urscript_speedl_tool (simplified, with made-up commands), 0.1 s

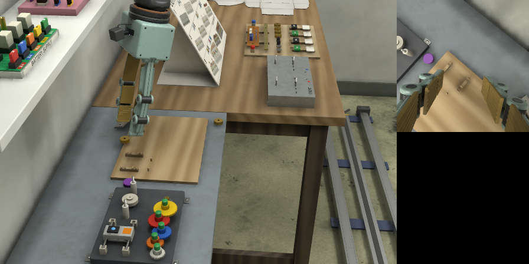R -162 644 1088, -21 96 -18, -46 6 88, 73. Base. Camera 759, 0 53 85, 100 0 0

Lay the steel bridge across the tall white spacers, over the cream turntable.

speedl(in_tool([-0.055, 0.239, 0.021, -0.41, 0.01, 1.13]), a=5)
rq_move(102)
set_base([0.000, 0.000, 0.00])
